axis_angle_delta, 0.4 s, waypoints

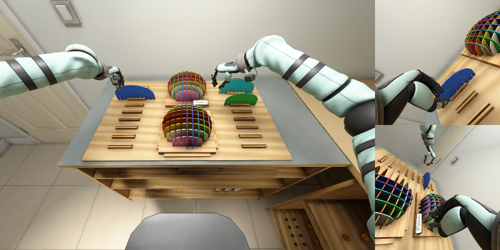R 614 -124 1032, 8 14 -99, 56 81 16, 10, tips 12 28 104, 18 51 105, 3 51 106. L 640 292 1010, 12 0 -99, -99 0 -12, 11, tips 12 -28 104, 18 -51 105, 4 -51 105. Base. Head 0 45. Camera 137 0 1369, 62 0 -78, 0 -100 0

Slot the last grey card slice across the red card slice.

right position: 5.4 -6.8 -0.9; rotation: -0.03 0.02 -1.00 27.7; thumb: 0.0 0.0 0.0; index: 0.0 0.0 0.0; middle: 0.0 0.0 0.0
left position: 0.0 0.0 0.0; thumb: 0.0 0.0 0.0; index: 0.0 0.0 0.0; middle: 0.0 0.0 0.0
base: 0.0 0.0 0.0
head: -0.1 -0.1
